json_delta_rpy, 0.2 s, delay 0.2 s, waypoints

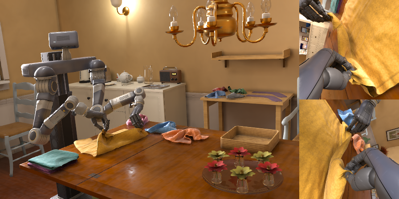R 437 -117 870, 49 -3 -87, 27 96 11, 0, tips 15 50 120, 22 58 126, 5 56 125, -12 50 122, -27 52 109. L 492 141 825, 48 -3 -88, 7 100 0, 0, tips 14 -55 118, 22 -60 127, 1 -57 125, -12 -50 122, -27 -52 109. Base. Camera 1687 -1253 1362, -61 77 -19, 79 61 -7

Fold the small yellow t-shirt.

{"right": {"position": {"x": -28.0, "y": 3.7, "z": -15.0}, "rotation": {"roll": -0.5, "pitch": -3.7, "yaw": 0.1}, "thumb": {"thumb_x": 5.4, "thumb_y": 30.1, "thumb_z": -20.3}, "index": {"index_x": -2.8, "index_y": -26.4, "index_z": -12.5}, "middle": {"middle_x": 0.2, "middle_y": -13.9, "middle_z": -7.0}, "ring": {"ring_x": 0.0, "ring_y": -0.1, "ring_z": 0.0}, "little": {"little_x": 0.1, "little_y": 0.0, "little_z": 0.0}}, "left": {"position": {"x": -14.0, "y": 1.8, "z": -8.0}, "rotation": {"roll": -0.7, "pitch": -4.2, "yaw": 0.0}, "thumb": {"thumb_x": 7.1, "thumb_y": -24.1, "thumb_z": -17.3}, "index": {"index_x": -2.7, "index_y": 30.3, "index_z": -14.2}, "middle": {"middle_x": 3.0, "middle_y": 13.4, "middle_z": -7.0}, "ring": {"ring_x": 0.0, "ring_y": -0.9, "ring_z": 0.0}, "little": {"little_x": 0.1, "little_y": 0.0, "little_z": 0.0}}, "base": {"forward": 0.1, "left": 0.2, "turn_left": 0.0}}
